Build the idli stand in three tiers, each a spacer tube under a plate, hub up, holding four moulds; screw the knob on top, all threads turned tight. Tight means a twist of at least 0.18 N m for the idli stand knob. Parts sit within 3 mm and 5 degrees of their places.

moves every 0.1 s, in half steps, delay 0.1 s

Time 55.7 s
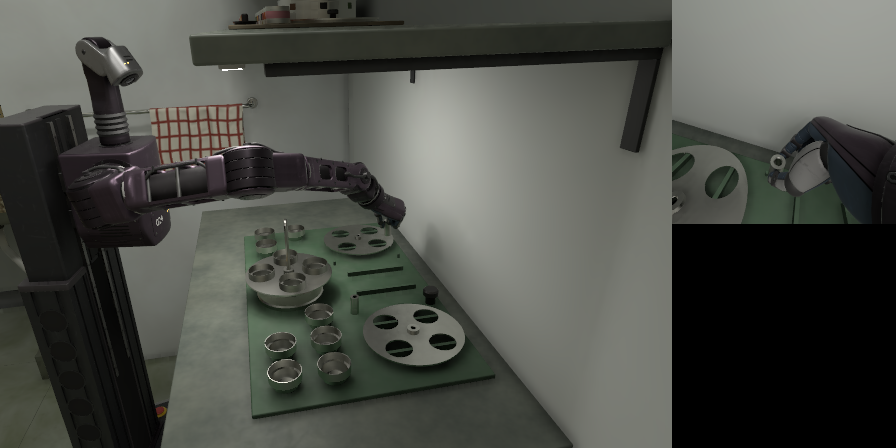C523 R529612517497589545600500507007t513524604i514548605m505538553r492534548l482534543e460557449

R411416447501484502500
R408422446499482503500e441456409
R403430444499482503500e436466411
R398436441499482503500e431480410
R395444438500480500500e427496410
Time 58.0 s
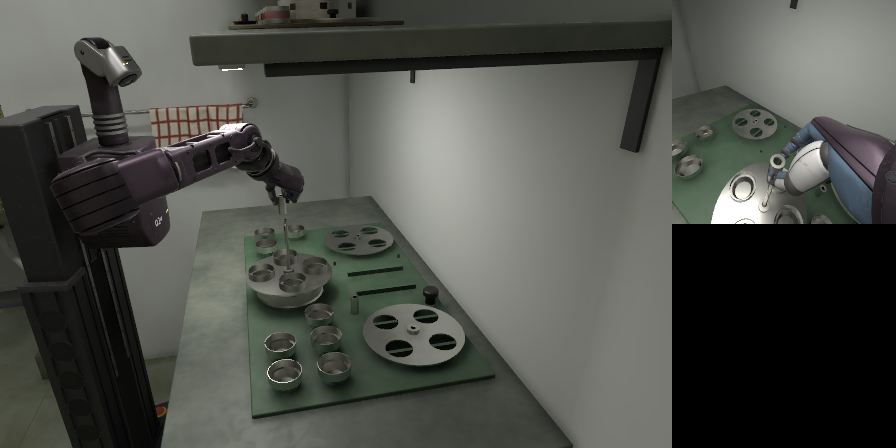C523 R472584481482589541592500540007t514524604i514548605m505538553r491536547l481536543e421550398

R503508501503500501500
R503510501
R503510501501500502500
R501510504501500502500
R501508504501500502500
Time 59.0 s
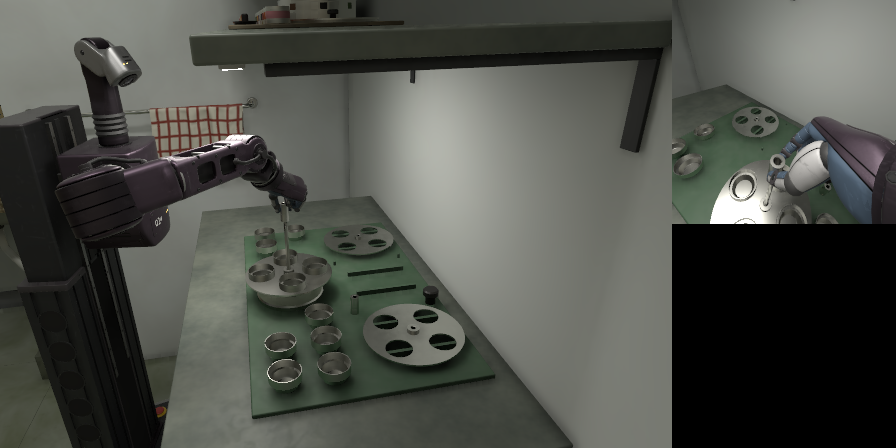C523 R473589481480588543592502540007t514524604i514548605m505538553r491536547l481536543e422553397

hold
hold
R499520503
R499542503
R499568503
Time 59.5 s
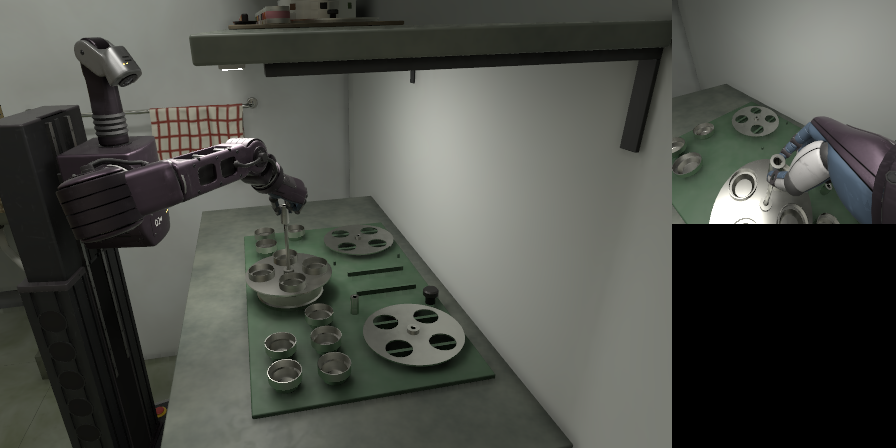C523 R473591481480588543592502540007t514524604i514548605m505538553r491536547l481536543e423554397

R499586503e510526498
R499590503e509526497
R499584503e513526502
R498564501e508520499
R498542501
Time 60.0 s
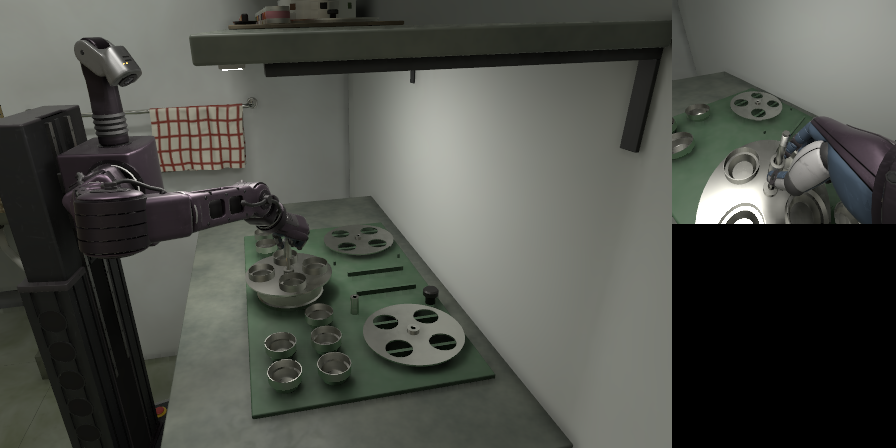C523 R473612481480588543591502540007t514524604i514548605m505538553r491536547l481536543e426560397

R499520503
R499506503
hold
hold
Rt500506498i500494498
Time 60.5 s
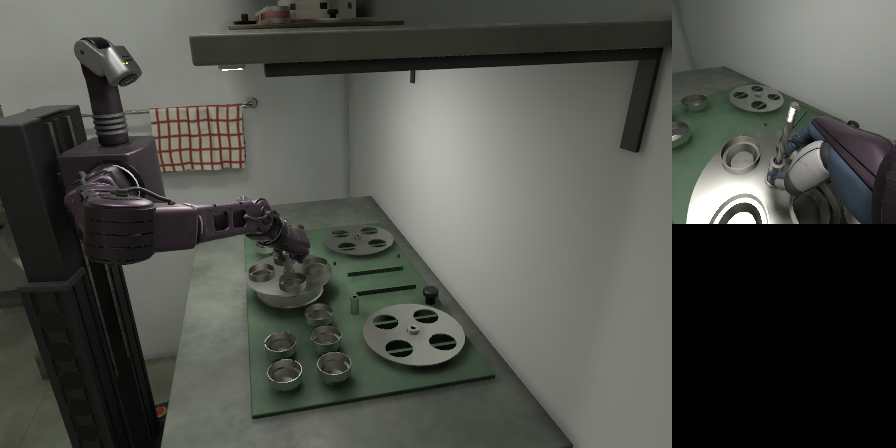C523 R473618481480588543592502540007t514524604i514549605m505538553r491536547l481536543e427562397

R499498503t500499500i500499500
R499496503t500498500i500502500
R501494502t500496500i500504500
R511484496500502500500t500490500i500513500m500500502r500500501l500500501
R527472492500506500500t500479500i500525500m500498504r500497503l501498504
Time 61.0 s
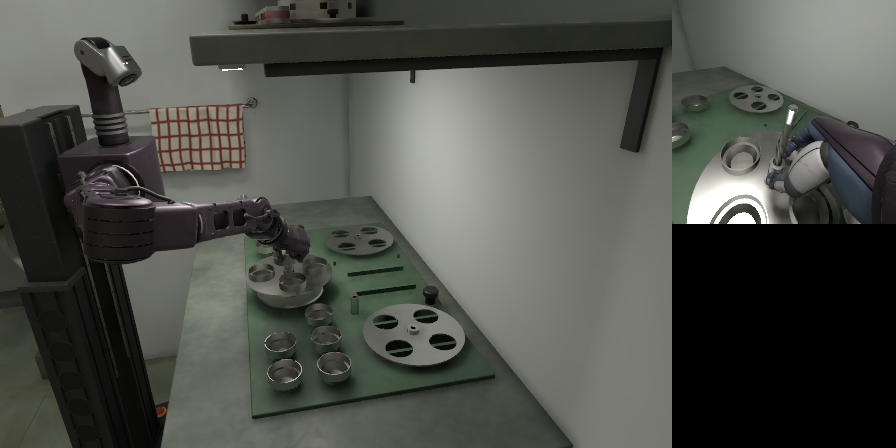C523 R473617481480588543592502540012t514521604i513551606m505538553r491536547l481536543e427562397

R557460492499512498500t500471499i500532499m500499506r500498505l500499503
R583454500499520498500t500478499i500526498m500500505r500499503l501498504
R596458525499532498500m500500505r500500502l500500503
R594468553498542501500t499497499m500500504r500500502l500500501e568458569
R577486583497546499500l500500501e577462589
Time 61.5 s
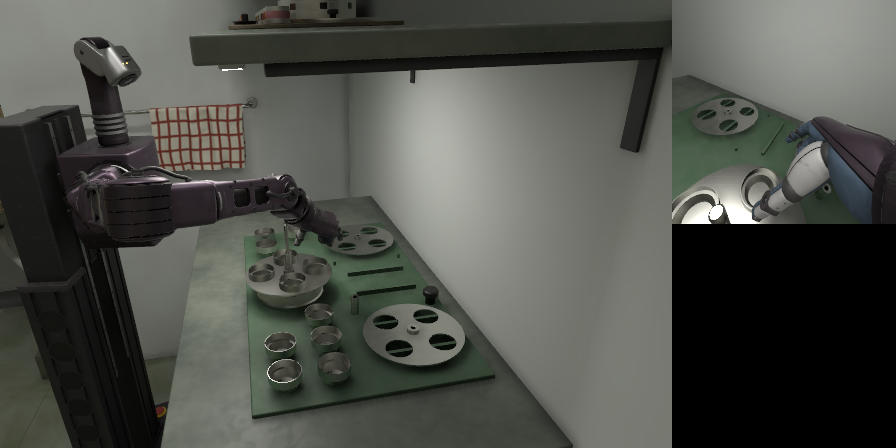C523 R492607483488588545598501522058t513491604i513587604m505536560r491534552l482534548e433557403

R559504604499548498500r500500502l500500501
R542520615499546498500r500500502
R530532617499544498500
R522542618499542496500r500500502l501500501e565520632
R516548615499540496500e553528640
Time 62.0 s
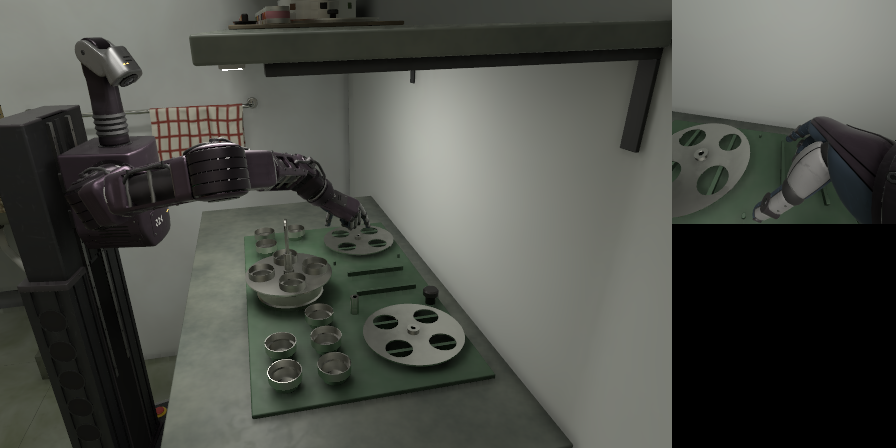C523 R506611510507589545598502481058t512491604i513588604m505536562r491533554l481534549e453553431

R514554614499536498500e539538643
R513560612499534498500l500499501e524546642
R514564603499532498500e511554641
R513564593501528497500e500570621
R508556569501520497500e494578583
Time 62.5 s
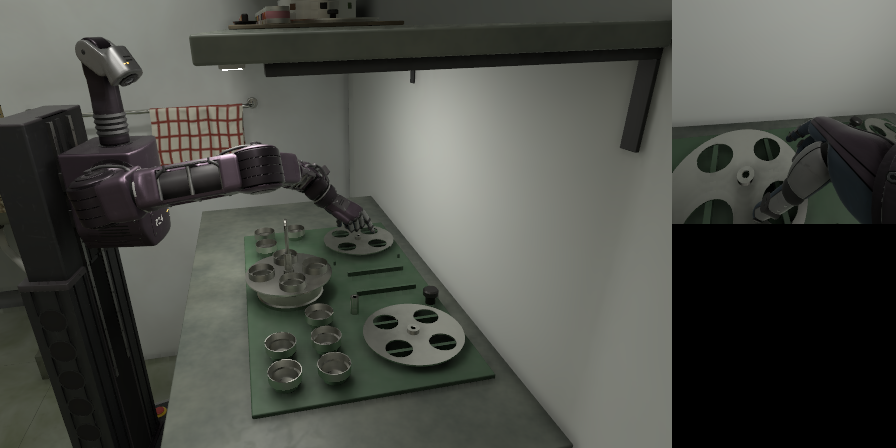C523 R511626538521589539588501452058t512491604i513588604m505536562r491533556l482533550e462563468

R505544543499514498500e493566556
R502524518
R498508505
hold
hold
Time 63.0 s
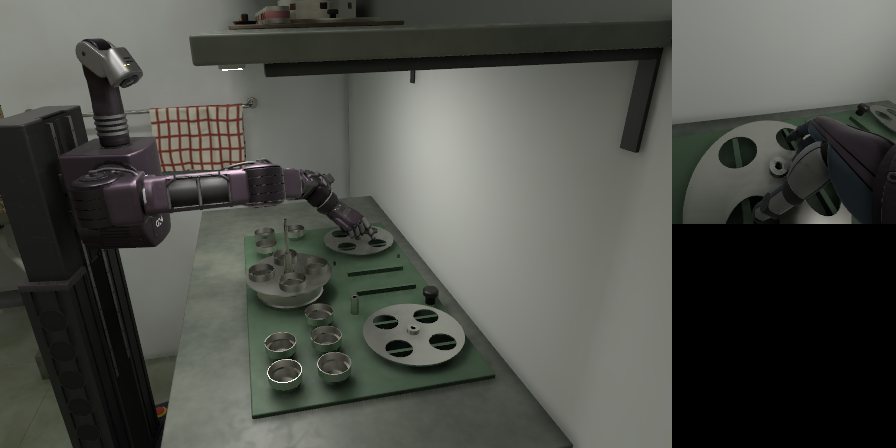C523 R513634546525589537583500445058t512491604i513588604m505536562r491533556l482533550e461576481

hold
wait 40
R500514500502500499500t500508501i499491501
R502528499e499534496
R500522500t500507501i500492501
Rt500505500i500494500
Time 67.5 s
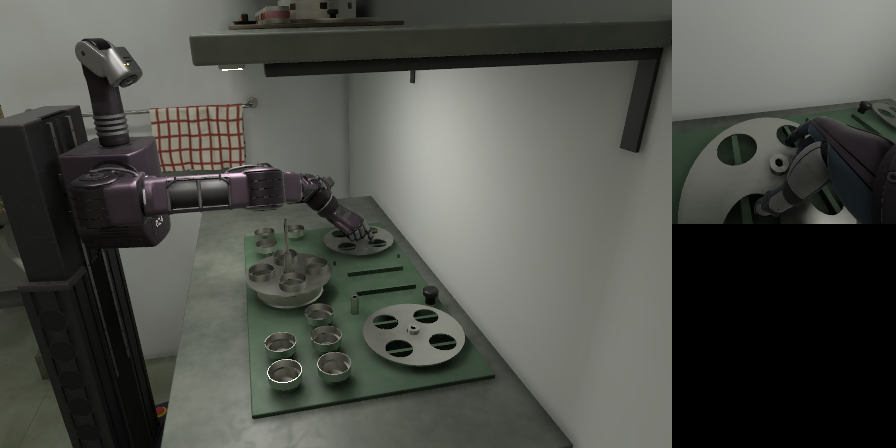C523 R513637546525589538583500445049t513497604i512581605m505536562r491533556l482533550e461579481

R498502501t500504500
Rt500501500i500499500
Rt500505501i500495501m500500499r500500499l500500499
Rt500510501i501490501m500500497r500500498l501500498
Rt500513501i501487501r500500497
Rm500500497l501500498
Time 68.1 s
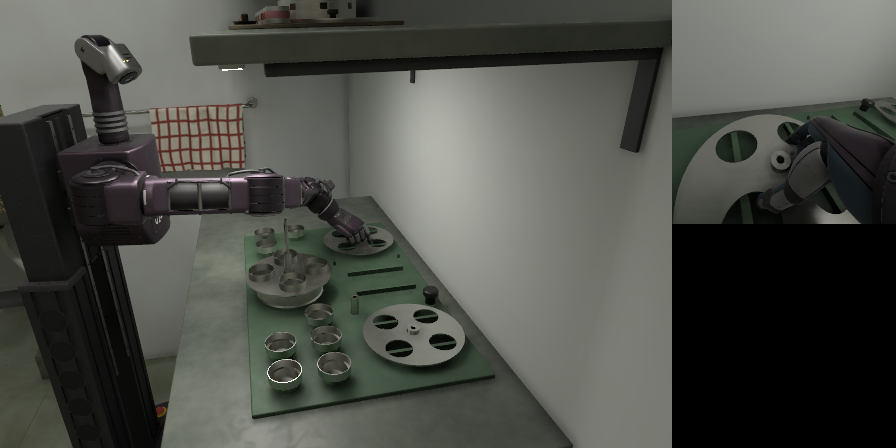C523 R513638546525589538583500445043t513501605i513576605m505536560r492533554l482533549e461581481

R497498499m500500497r500500497l501500498
Rt500512500
Rm500500497r500500498l500500498
Rt501512500r500500498l500500498
hold
Rm500500498r500500498l500500498
R496490501
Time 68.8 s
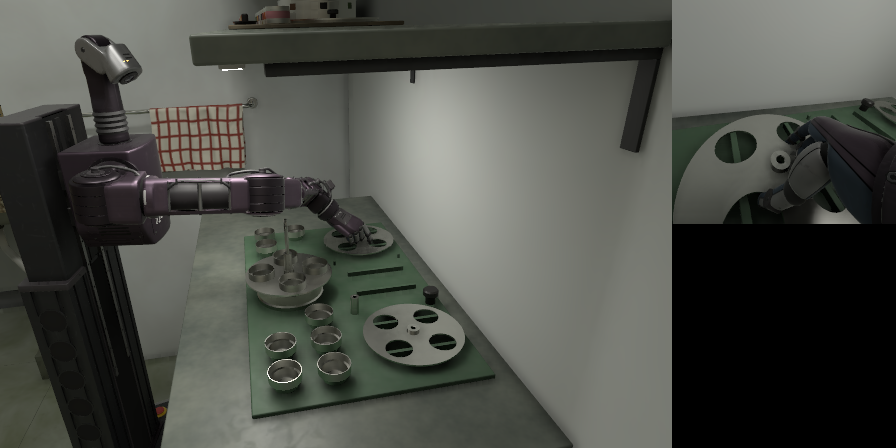C523 R513638546525589538583500445043t512501605i513576606m506537555r492533550l482533545e461581480

R496478501e502500493
R496458499498500501500i500488500m500501499r500501499l500501499e503500490
R497440497e503486486
R497420486500498500500e508462476
R499406473502494499500
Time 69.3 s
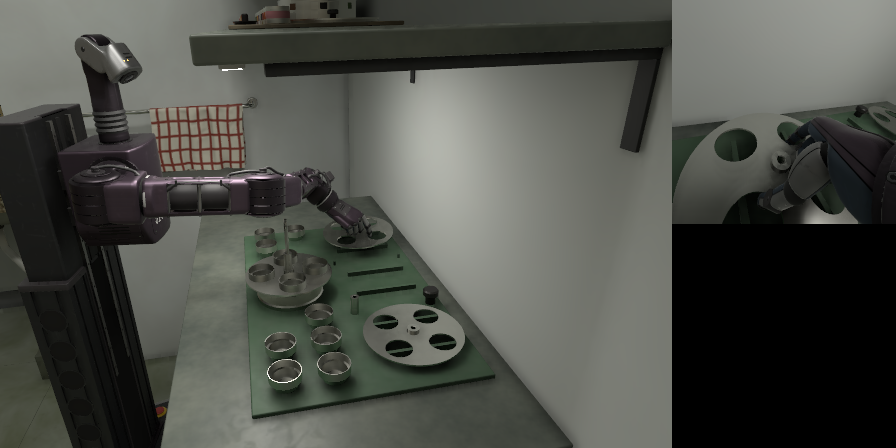C523 R513630545525589537583500445043t512501604i512576606m506537553r492534548l482534544e461579478

R497400456500490500500m500500499r500501499l500501499e503396444
R493402441500486500500e493370434
R487408428500482500500e484386414
R479420420501478502500e479426397
R474428412499474503500r499501499e475452384
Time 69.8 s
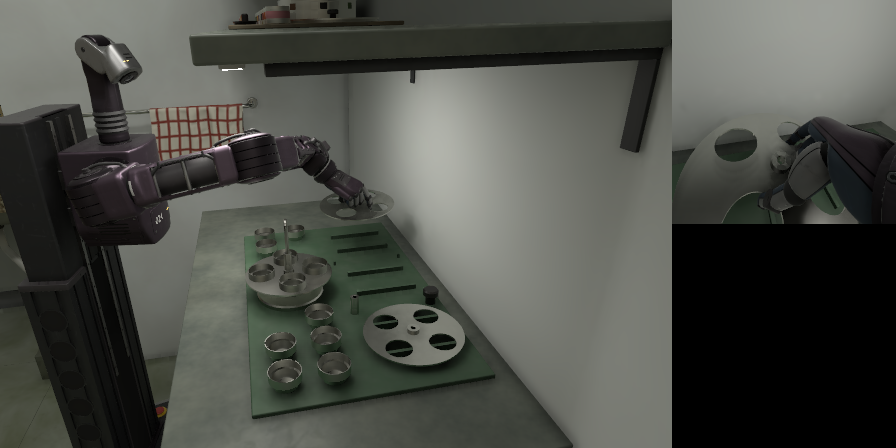C523 R512606533521589540589500454043t512501604i512575606m506537552r492535547l482535543e461555462

R467436410498472501500e466466378
R459444411500468500500
R450452410500466500500
R442460410500466500500
R434468413500464500500
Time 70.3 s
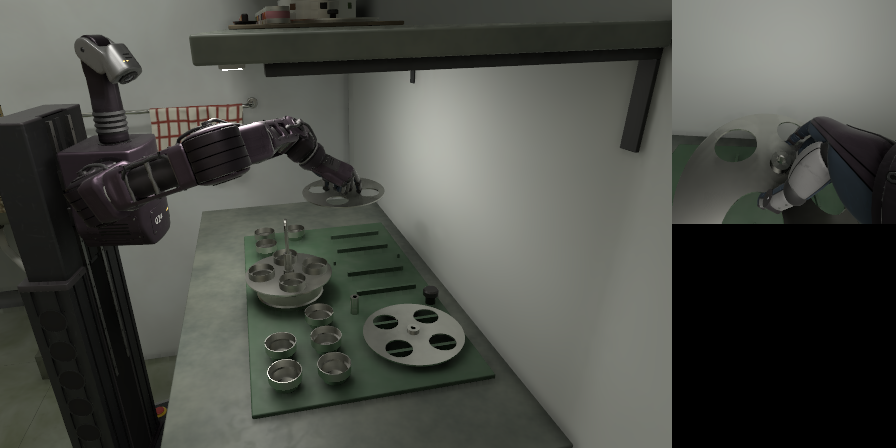C523 R502590509510589544598500479043t512501604i512575606m506537552r491535547l481535543e451547431

R428480418498464501500
R419490425498466501500
R417502435501468502500
R417516443501472502500
R432526459498480501500
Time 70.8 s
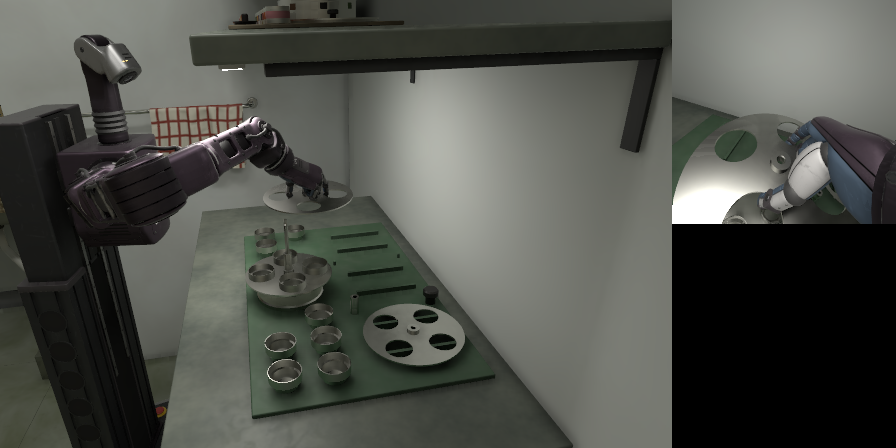C523 R482585488496589545600500509043t512501604i512575606m506537552r491535547l481535543e432552404

R454532478498488501500
R476526492499492503500
R491514499
R498504501
hold
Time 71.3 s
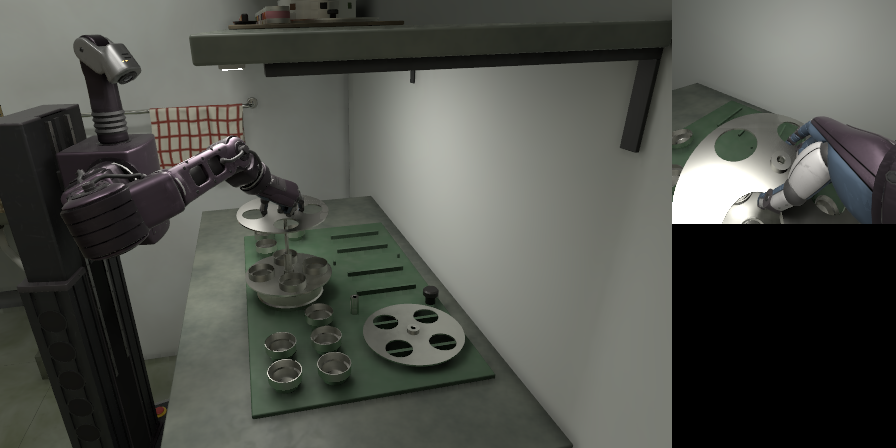C523 R471591481491589544598500520043t512501604i512575606m506537552r491536547l481535543e423559396

hold
hold
hold
hold
hold
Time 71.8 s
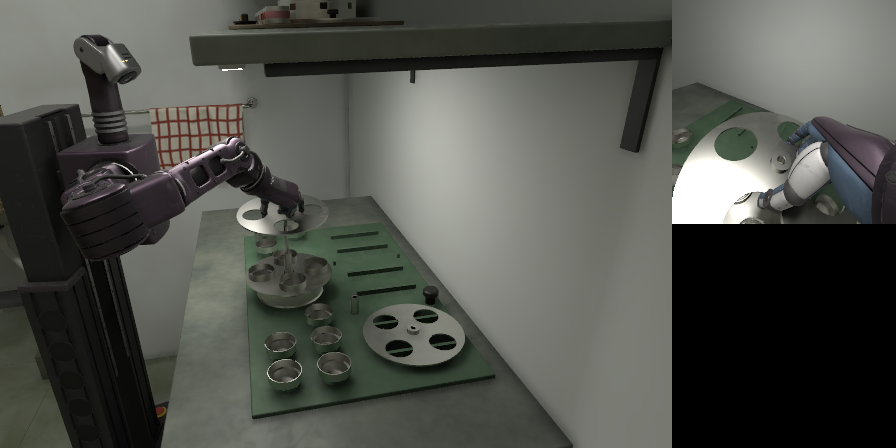C523 R471591481490589544598500520043t512501604i512575606m506537552r491535547l481535543e423559396

R501502504497500499500
R501506504495502498500
R501508504493502498500
R501508504493500498500
R501510504493500498500
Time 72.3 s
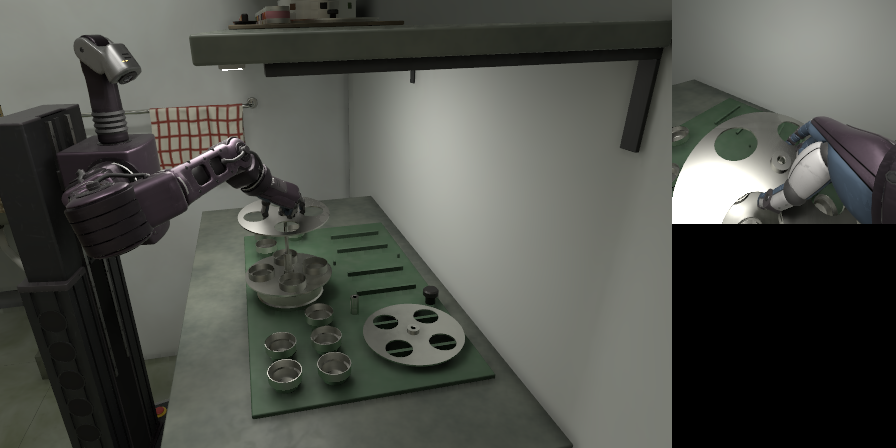C523 R472593481492591542598500519043t512501604i512575606m506537552r491536547l481535543e425558397

R499510504
R499510504497500499500
R499510503
R499508503
R499506503
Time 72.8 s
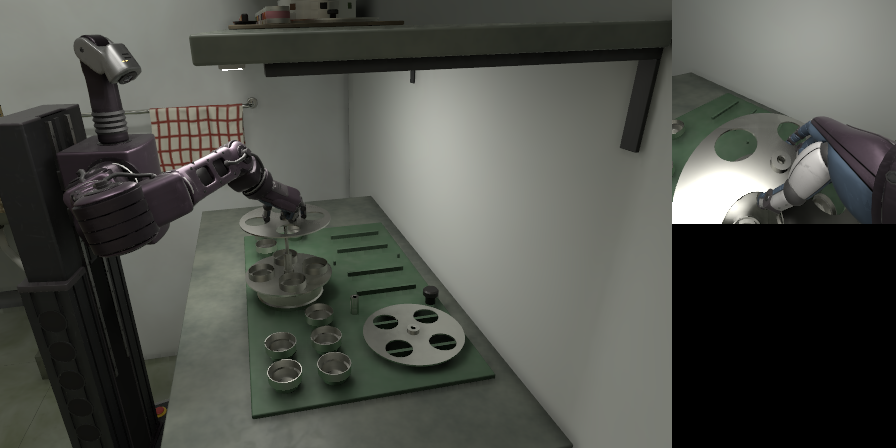C523 R472596482493592538598500520043t512501604i512575606m506537552r491536547l481535543e426559397

R499502503
hold
hold
R496520501e497504497
R496542501e499514496
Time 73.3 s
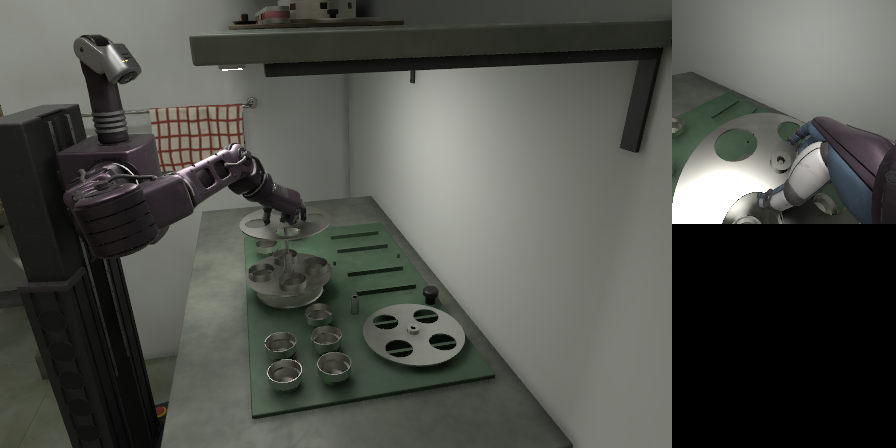C523 R472597482492592538598500520043t512501604i512575606m506537552r491536547l481535543e426559397

R498564501t500513501i501489500r500501500e503526497
R498576501e506534498
R498564501
R498542501
R499518503
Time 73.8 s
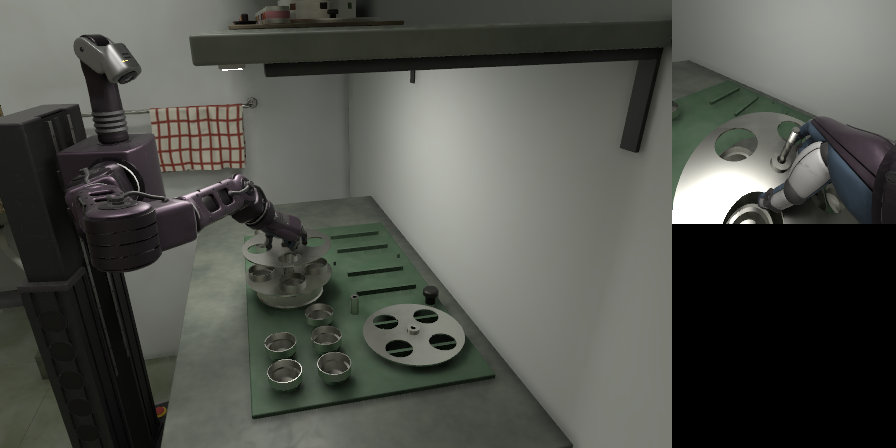C523 R472612481492592538598500520043t512501605i512576605m506537552r491536547l481535543e427565397

R499504503
hold
hold
Rt500506500i500494500
Rt501500500i500500501
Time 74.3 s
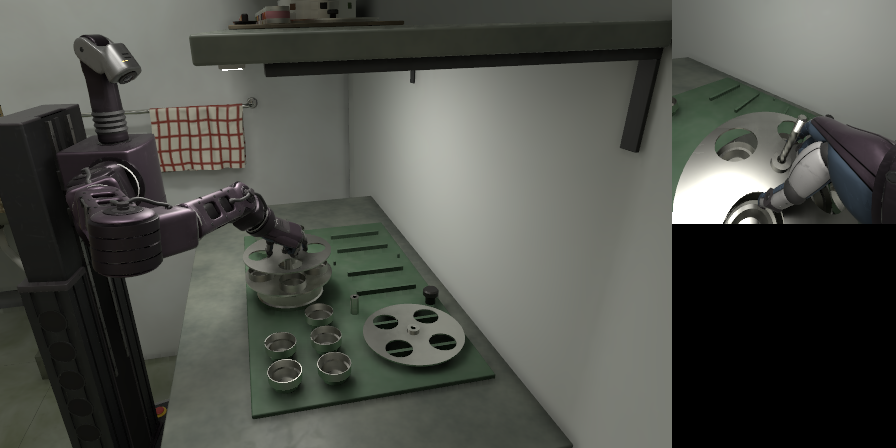C523 R472615481492592538598500520043t512501605i512576605m506537552r491536547l481535543e428567397

R499496503t500498500i500502500
R499494503t500496500i500504500
R498482501t500494500i500507500m500499502r500500501l500500501
R501468496t501494500i501507500m500500505r500497503l501498504
R508462476493498498500t501498500m500500506r500499504l500499503
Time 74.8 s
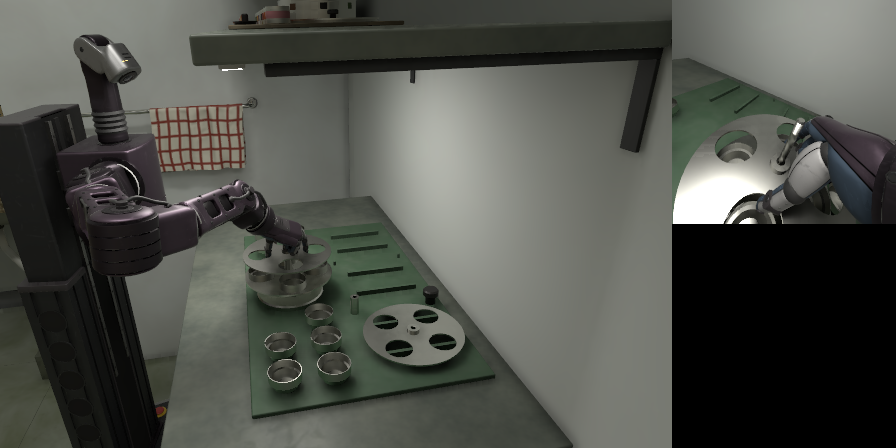C523 R472613481493592538598500520050t512497605i512581605m506537553r491536547l481535543e427566397

R518464451486494497500i501500500m500501506r500498504l501499505
R530474425477490496500i500499500m500500505r500500505
R543490408472486493500l501499503
R549524412469484490500m500499502r500500503l500500501
R551556424466482489500l500500501e494512494
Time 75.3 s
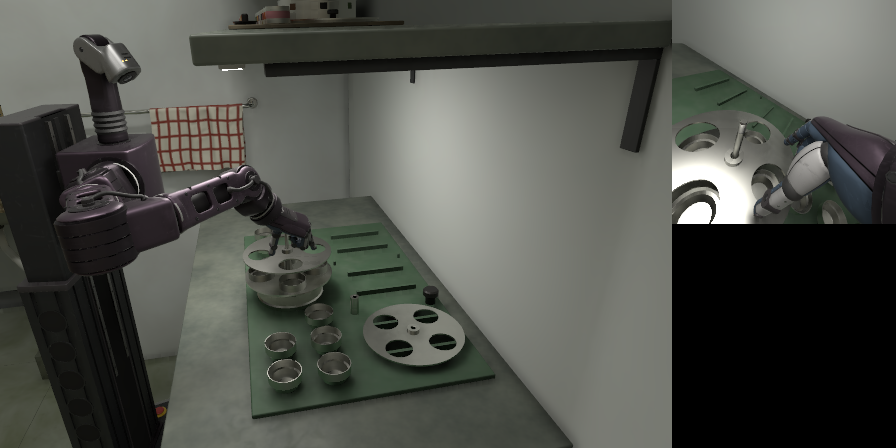C523 R478606465494597524597500526052t513494605i513581606m506537561r491534554l482533549e420564393

R544582446471482489500l500500501e510510505
R533592467478484491500e518516508
R518578485485490495500e517524506
R507556495492496496500e510520503
R503530501
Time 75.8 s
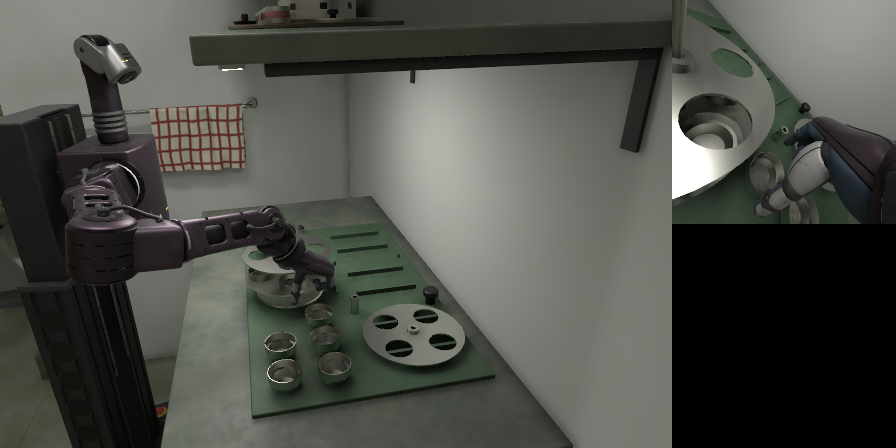C523 R489626451499600501592500540052t513494605i513581606m506536562r491534555l482533550e422568394

hold
hold
hold
R501518502498500501500t500511500i500493499
R501532502
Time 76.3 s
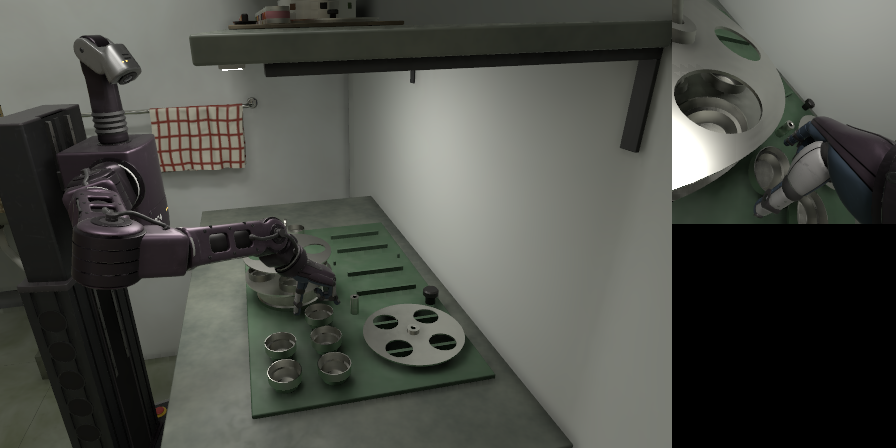C523 R489630451501600500592499540052t513495605i513581606m506536562r491534555l482533550e423569394

R501526502t500510500
Ri500497499
Rt500504500i500496500
Rt500509499i500491500m500500498r500500498l500500498
Rt500512499i500489500m500500497l501500498
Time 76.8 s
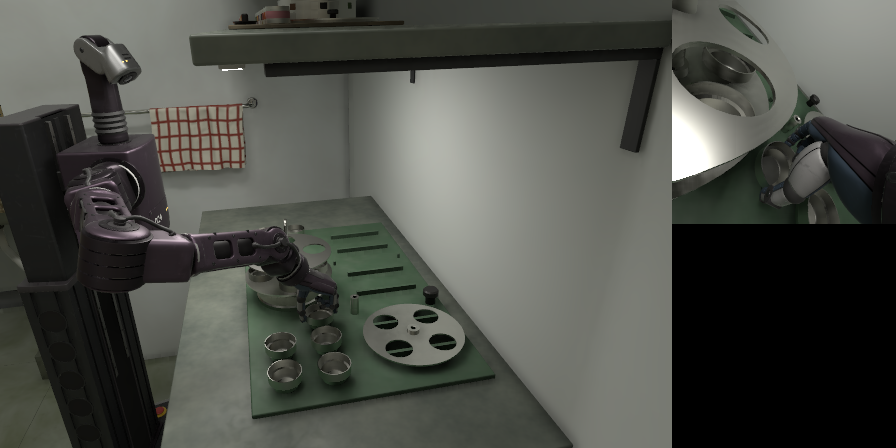C523 R490634451500600500592500540036t513506605i513573605m506536562r491534555l482533550e424571395

Rr500500497
R499494503t501512499i501487499m500500497l501501498
R497472499500498500500m500500497r500500498
R496444495500496500500r500500498l500500498
R488410483500492500500m500500497r500500498l500500498
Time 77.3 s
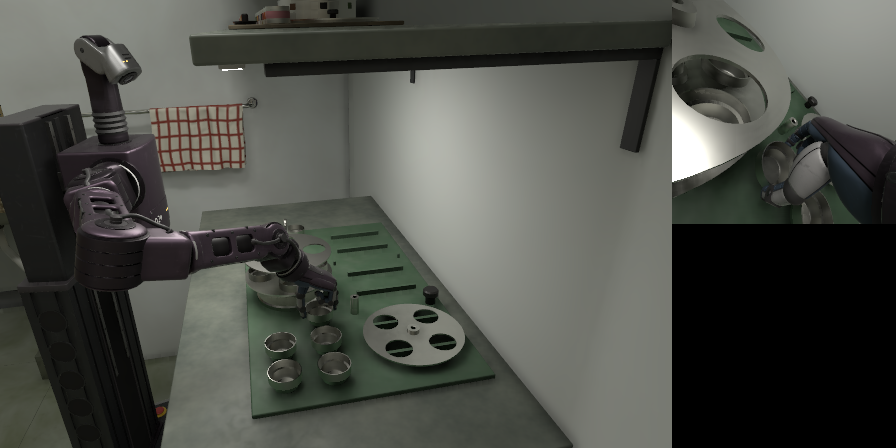C523 R489630451500600500591500541034t513507604i513571605m506536557r492534552l482534547e424570394

R475388477500486500500
R460380500500480500500m500500498r500500498l500501498
R451388535501476502500e482468496
R450424578501476502500t501513499m500501498r500501498l500501498e513460512
R454464602500478500500
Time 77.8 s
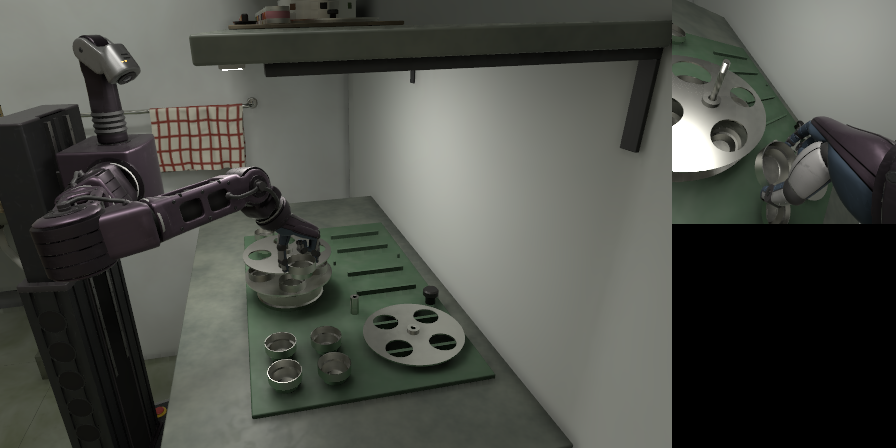C523 R481602452500600500584499555034t513507604i513571605m506536554r492534549l482534544e415564391

R466506583498484501500
R480530550501490502500
R491526522t500513499r500501499
hold
hold
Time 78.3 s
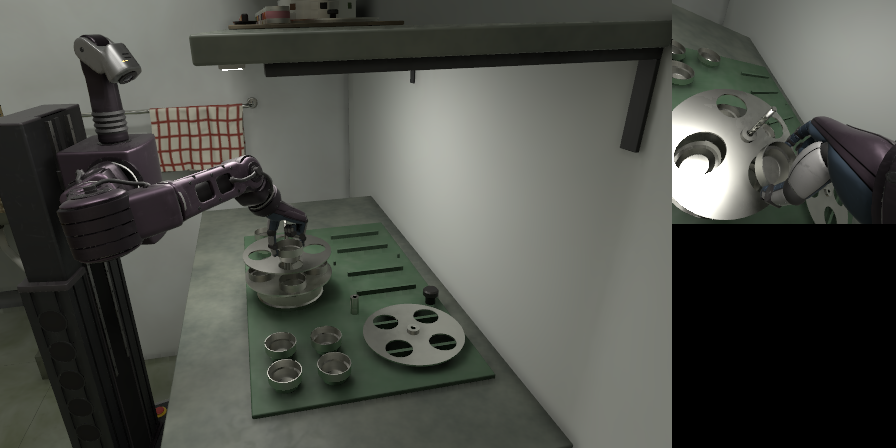C523 R474605467500600500578500563035t513507604i513571605m506537553r492535548l482535543e422559395

hold
R501516502
R501530502
R501532502
R499526503
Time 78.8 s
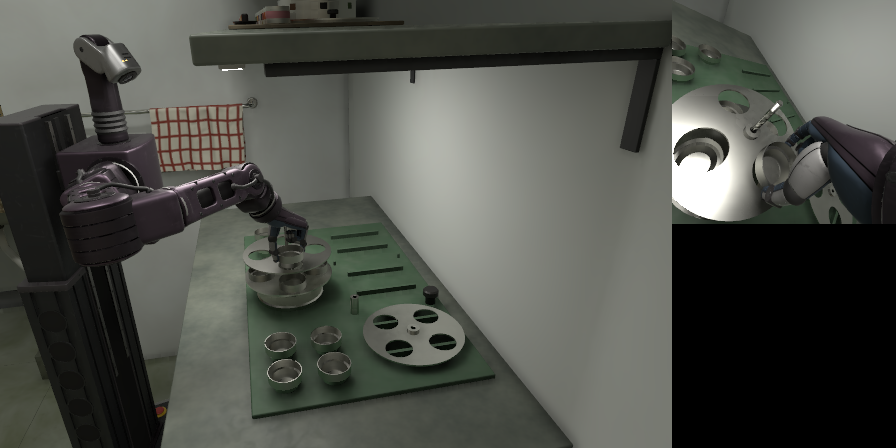C523 R475609467500600500578500563035t512507604i513571605m506537553r492536547l482535543e422561395

R499516503
hold
hold
R498498501
Rt501510500i500491500
R499498503t500503500i500497500
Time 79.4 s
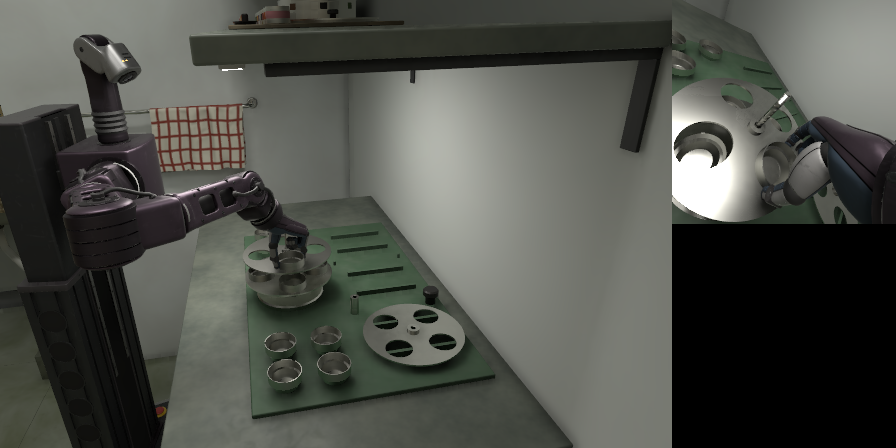C523 R475612467500600500578500563035t512507604i513571605m506537553r492536547l482535543e423562395

Rt500499500i500501500
R499496503t500497500i500503500
R499492503t500495500i500505500
R498478505t500489500i500511500m500499504r500500503l500500502
R493458511t500491500i500508500m500499506r500499503l500499503
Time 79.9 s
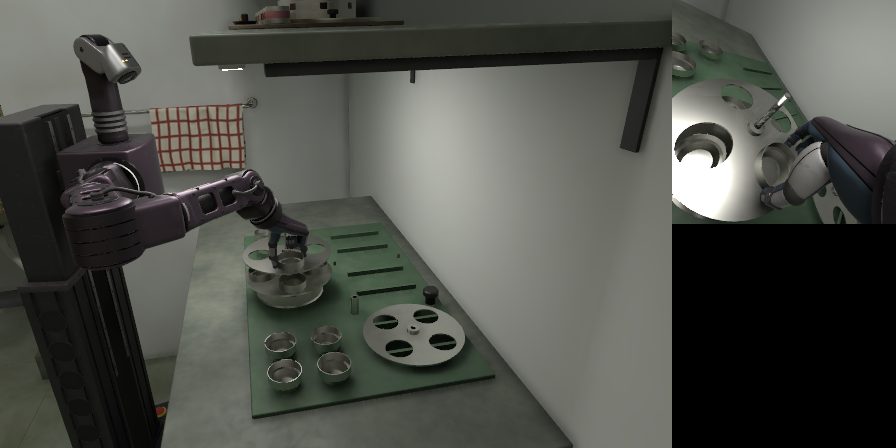C523 R475611467500600500578500563039t512504605i513575605m506537553r492536547l482535543e423562395

R481438535501498502500m500499507r500499506l500498505
R469428562503496503500m500500505l500499503e522450526
R463440592m500500504l500500503
R461464610503498501500r500500502
R462498618r500499502l501500502
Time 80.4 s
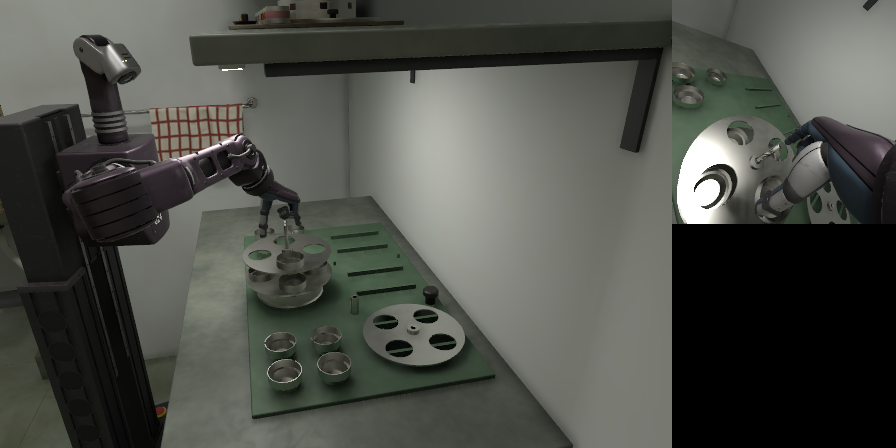C523 R469596479499600502577500564052t512495604i512583605m506536561r492534553l482533548e428552401

R463526620501498502500r500500501
R463550616501500502500r500500501
R465564609500502500500e579500618
R467574602499502498500e573518625
R465582596499502498500e565538625
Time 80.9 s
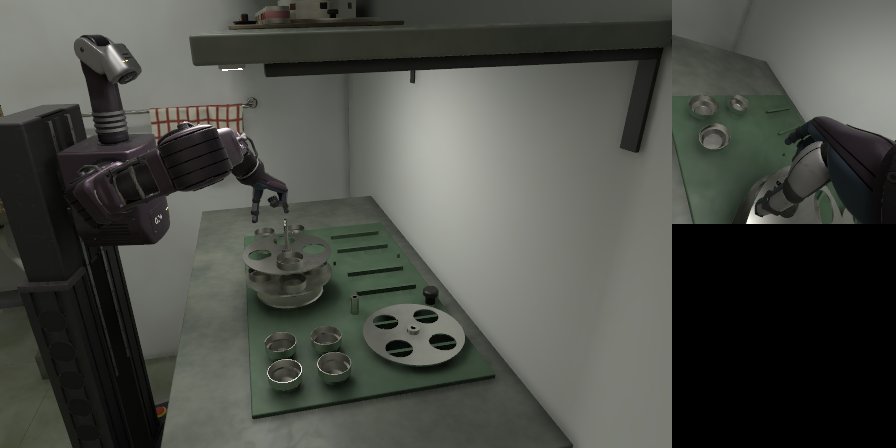C523 R460604510498600501576501564052t512495605i512583605m506536562r492534555l482533550e449545427

R468586586499502498500e551554622
R470586577499504496500
R476572556
R483554534
R490530514
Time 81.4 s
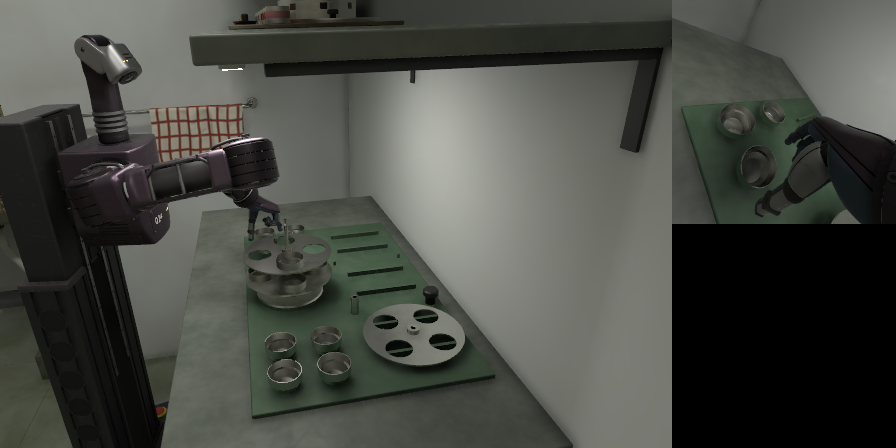C523 R452625531500600500578500563052t512495605i512583605m506536562r492534555l482533550e462559458

hold
hold
R500498500
hold
hold
hold
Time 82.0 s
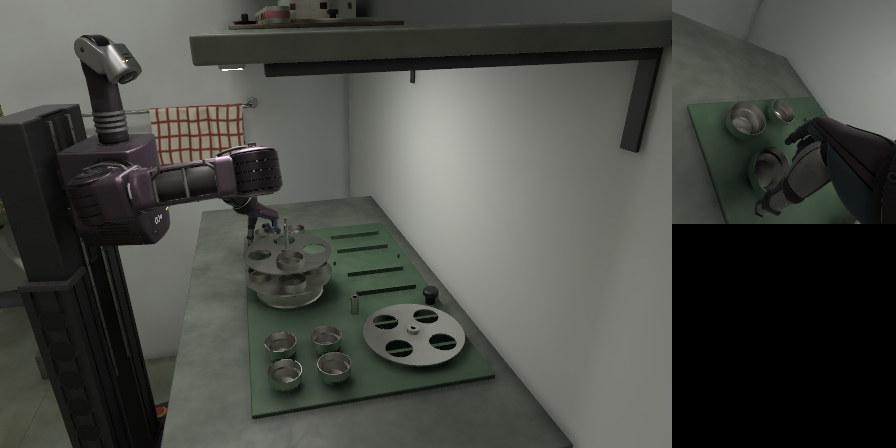C523 R451629533500600500578500563052t512495605i512583605m506536562r492534555l482533550e463562461

R500500500
hold
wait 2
R499518503497500499500t500512500i500488500
R501534502
R501528502t500511500i500490500
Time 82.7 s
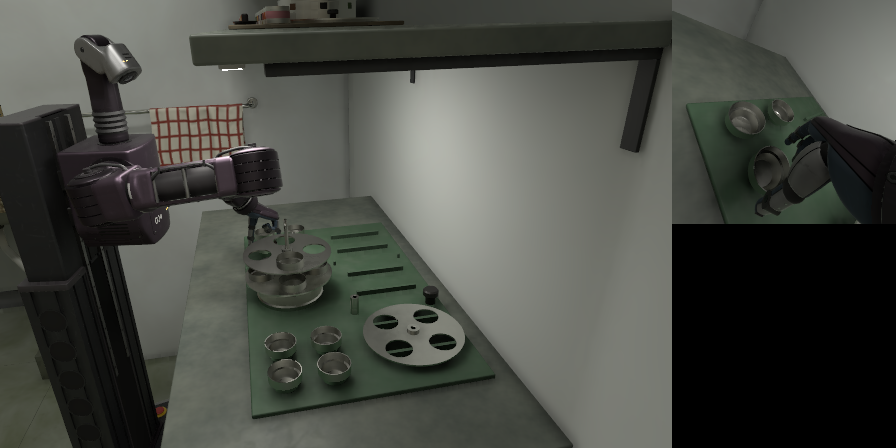C523 R451631532500600500578500563048t512498605i512580606m506536562r492534555l482533550e463563461

R499510503t501500500i500499500
Rt501504500i501496500m500500499r500500499
Rt501509500i501491500m500500497r500500497l500500498
Rt501512499i501489499
Rt500512499i500488499m500500497
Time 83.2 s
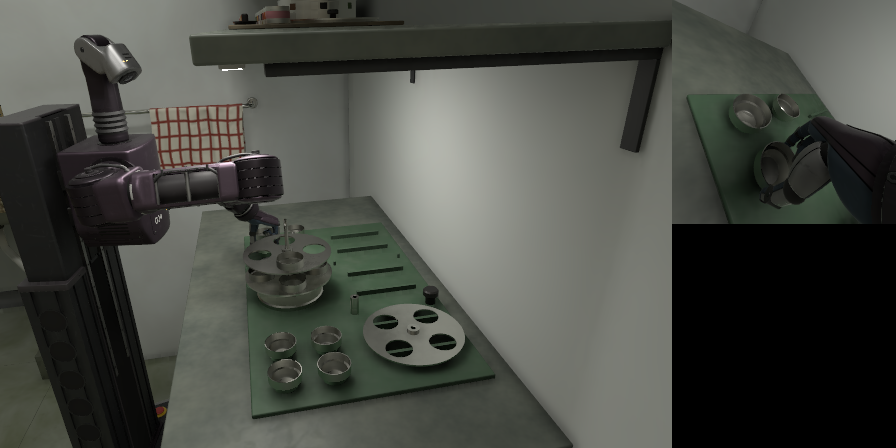C523 R451634533501600499578500563035t513506605i513571606m506536561r492534554l482533549e463566462

Rt500513499i500488499m500500497r500500498l501500498
Rr500500498
Ri501488499m500500497r500500498l500500498
Rr500500498l500500498
hold
Rm500500498r500500498l500501498
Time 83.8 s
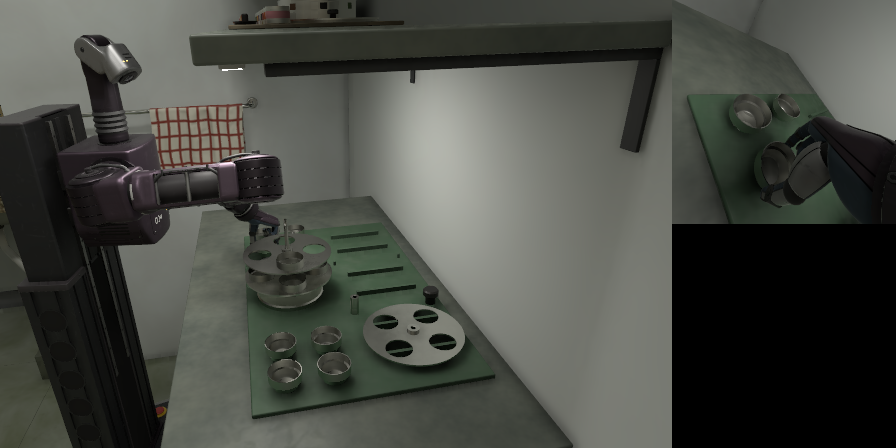C523 R451634533500600499578500563034t513507605i512570605m506536556r492534550l482533545e463566462

hold
hold
R500476500501500502500m500501499r499501499l500501499e497478492
R502448495e494456483
R511418479502496499500e485430454
R519398459502492499500e474416422
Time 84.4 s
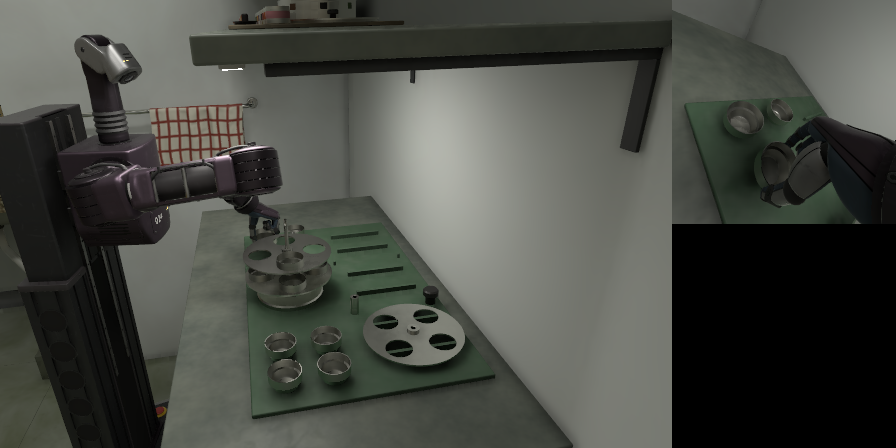C523 R452627532500600500578501563034t513507605i512570605m506537553r491535548l482535543e463562460

R526392442500488500500m500501499r500501499
R530398430498484501500
R538412418500482500500
R544428410500480500500
R546464404500478500500
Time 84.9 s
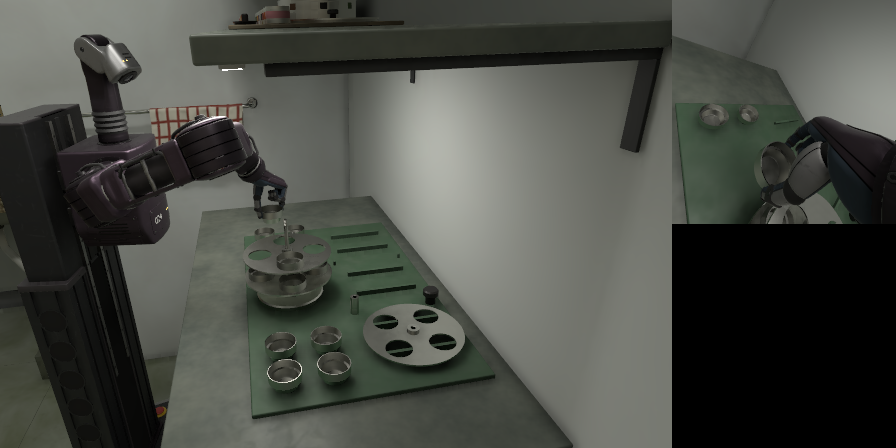C523 R460601513500600501569500573035t513507605i512570605m506538552r491536547l482535543e452544433

R541500413500480500500
R529528440498486501500
R513542472e491528476
R504530492e497512492
R500510500
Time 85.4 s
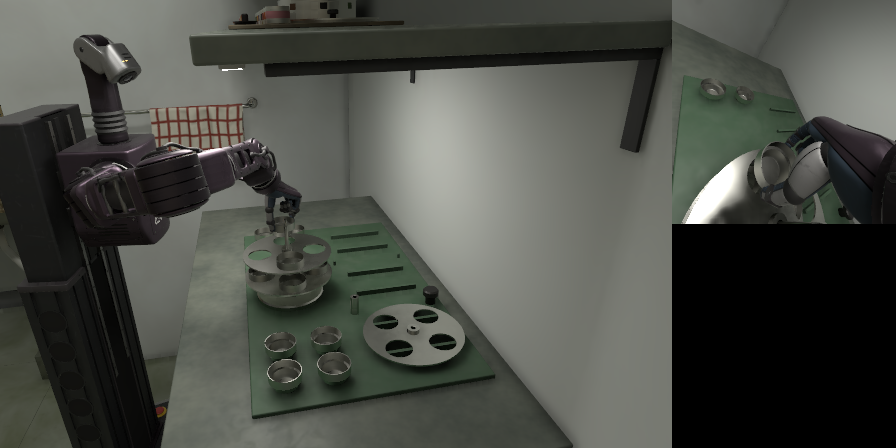C523 R468604497499600500559500580035t513507605i512570605m506538552r491536547l482535543e441551413

hold
hold
R498514501
R500528500
R501530502
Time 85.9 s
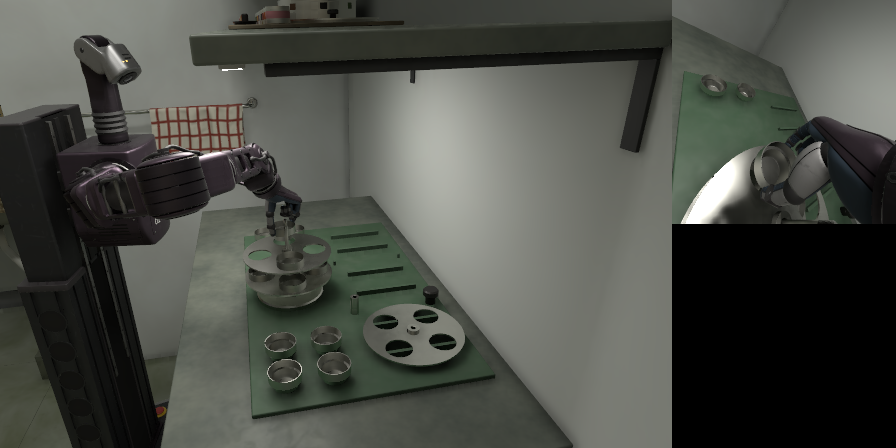C523 R468607496499600500560500580035t513507605i512570605m506538552r491536547l482535543e441552412

R499524503
R499512503
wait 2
Rt500509500i501491500
Rt500503500i500497500
R499496503t500499500i500501500
R499494503t500497500i500503500
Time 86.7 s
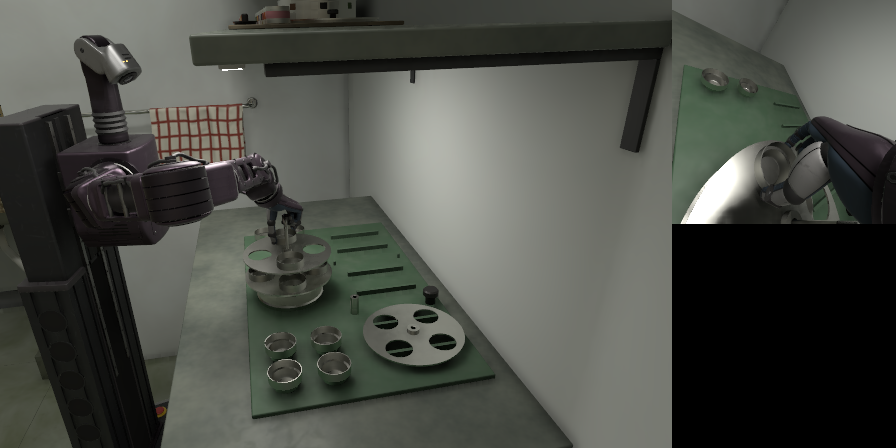C523 R469611496499600500559500580036t512507605i512571606m506538552r491536547l482535543e443555412

R498484505t500495500i500505500
R495472515499500498500t500489500i500512500m500499504r500500503l500498502
R483468542t500492500i500509500m500499505r500499503l501498503
R472470574499498496500r500500504l500499505e533460562
R460480600496498495500m500500505r500500503l500499503e546456596
